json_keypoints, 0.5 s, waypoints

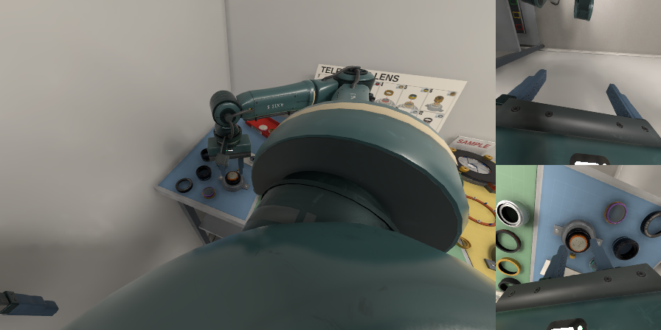R 294 -327 914, 0 0 -100, 76 65 0, 42. L 347 153 958, 1 1 -100, 0 100 1, 110. Base. Head -58 47. Camera 72 -67 1304, 36 -58 -73, -85 -53 0
{"right": {"points": [294.3, -327.3, 1033.6, 270.2, -347.6, 913.7, 317.4, -306.8, 913.5]}, "left": {"points": [346.3, 151.3, 1078.2, 347.0, 217.5, 958.9, 347.0, 87.5, 957.6]}, "base": [0.0, 0.0, 0.000], "head": [-1.008, 0.821]}

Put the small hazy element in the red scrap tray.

{"right": {"points": [294.5, -327.6, 1017.2, 270.5, -347.9, 897.3, 317.6, -307.1, 897.1]}, "left": {"points": [346.4, 151.2, 1078.3, 347.1, 217.4, 958.9, 347.1, 87.4, 957.6]}}
